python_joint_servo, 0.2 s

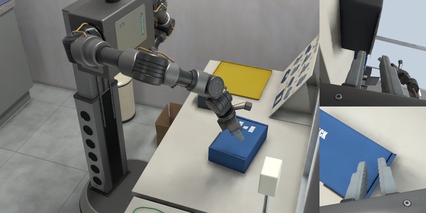R joints 100 15 -127 79 -34 6 -63, 674 -98 164, 31 30 -90, 69 -73 -1, 18. L joints -21 46 -78 119 73 15 -75, 259 248 77, 97 -22 -5, 5 -1 100, 24. Torso joints 817. Base. Camera 1109 -1316 1252, -44 67 -59, 85 52 -4
right.servo_j([1.752, 0.260, -2.218, 1.380, -0.589, 0.101, -1.101])
right.gripper.move(0.018)
left.servo_j([-0.363, 0.811, -1.365, 2.078, 1.269, 0.265, -1.316])
left.gripper.move(0.024)
torso.move(0.817)
base.move(0.000, 0.000, 0.000)

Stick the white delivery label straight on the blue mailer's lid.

right.servo_j([1.755, 0.263, -2.225, 1.380, -0.573, 0.107, -1.140])
left.servo_j([-0.363, 0.813, -1.357, 2.078, 1.261, 0.258, -1.313])
